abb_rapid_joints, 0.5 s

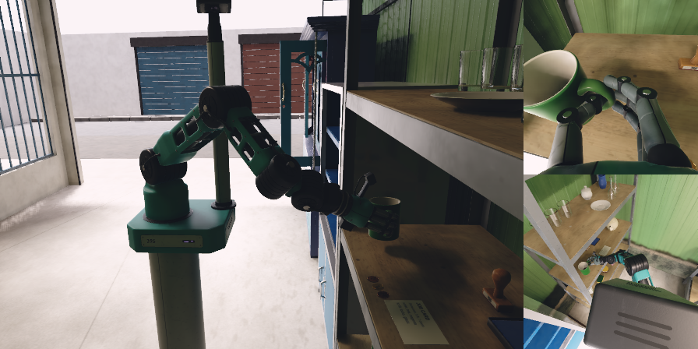R joints -47 54 84 -49 -5 53, 299 641 100, -21 88 -42, 97 22 -2, 4, tips 0 -9 121, 19 0 121, 0 10 122, -19 6 123. Camera 1144 401 458, -96 -7 -27, -7 100 -2
MoveAbsJ [-47.4,53.8,84.4,-49.2,-5.4,53.1], vmax, fine, tool0;
g_MoveTo 4.4;
Set_thumb [0.0,-9.1,120.9];
Set_index [19.3,-0.3,121.3];
Set_middle [0.0,10.1,122.4];
Set_ring [-19.3,6.4,122.8];

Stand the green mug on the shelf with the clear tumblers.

MoveAbsJ [-40.0,38.3,103.4,-46.9,-9.4,54.7], vmax, fine, tool0;
g_MoveTo 0.0;
Set_thumb [0.0,12.2,108.5];
Set_index [19.3,-7.2,117.8];
Set_middle [0.0,-2.7,117.2];
Set_ring [-19.3,-6.1,117.0];
